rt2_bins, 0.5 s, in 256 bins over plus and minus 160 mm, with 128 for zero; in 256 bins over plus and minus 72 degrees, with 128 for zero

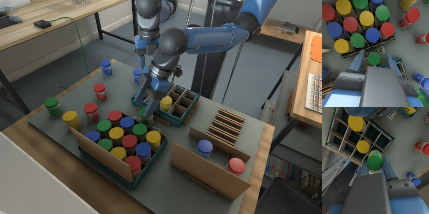R 422 -82 138, 6 6 -100, 71 -70 0, 43. L 569 -8 108, 37 -21 -91, -50 -87 0, 63. Base. Camera 899 249 546, -59 -34 -73, -53 85 4

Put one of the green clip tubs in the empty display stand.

0 128 128 94 128 128 128 148 127 128 108 128 128 128 85 128 128 128
